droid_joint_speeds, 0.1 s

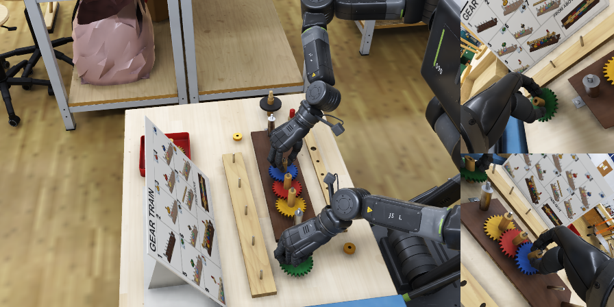R joints 87 21 -110 104 38 -60 83, 479 2 72, 5 -2 -100, 94 34 4, 12, tips 15 32 124, 24 58 125, 6 60 125, -10 43 56, -22 42 51. L joints 81 60 -104 104 42 -47 66, 510 295 56, 0 0 -100, -100 0 0, 29, tips 15 -25 125, 24 -69 126, 6 -69 125, -10 -40 66, -21 -40 59. Torso joints 304. Base. Camera 739 968 1084, -8 -71 -70, -99 13 -2

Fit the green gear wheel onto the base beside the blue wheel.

[-0.01, 0.00, 0.00, 0.00, -0.01, 0.00, 0.00, 1.00, 0.000, 0.000, 0.000, 0.000, 0.000, 0.000, 0.000, 0.000, 0.000, 0.000, 0.000, 0.000, 0.000, 0.000, 0.000, 0.00, 0.00, 0.00, 0.00, 0.00, 0.00, 0.00, 0.70, 0.000, 0.000, 0.000, 0.000, 0.000, 0.000, 0.000, 0.000, 0.000, 0.000, 0.000, 0.000, 0.000, 0.000, 0.000, 0.000, 0.000, 0.000, 0.00]
